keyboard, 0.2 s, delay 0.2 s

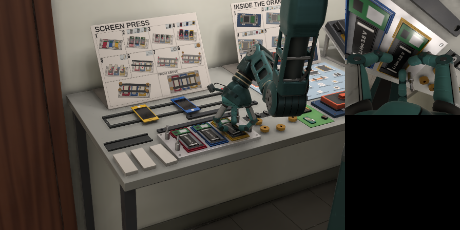R 201 719 1280, 0 100 0, 90 0 44, 35, tips 0 -32 138, 20 11 134, -20 11 135. Base. Camera 1596, 0 46 89, 100 -1 0

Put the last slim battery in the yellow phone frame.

> z16 thumb 0 -1 1 index 4 2 1 middle -4 2 2
